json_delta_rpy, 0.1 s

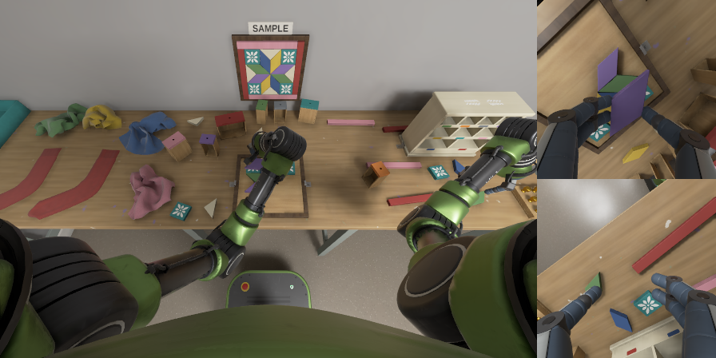R 431 -712 126, 0 0 -100, 47 88 1, 68, tips 0 -43 145, 12 42 147, -12 42 147. L 529 29 127, 16 15 -98, 70 68 22, 37, tips 0 28 145, 12 -26 147, -12 -26 146. Base. Head 0 60. Camera 100 -4 747, 50 0 -87, 0 -100 0

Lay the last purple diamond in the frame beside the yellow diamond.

{"right": {"position": {"x": 0.1, "y": -2.3, "z": -4.1}, "rotation": {"roll": 0.0, "pitch": 0.1, "yaw": -0.8}}, "left": {"position": {"x": 0.4, "y": -0.1, "z": -5.1}, "grip": 0.18}}
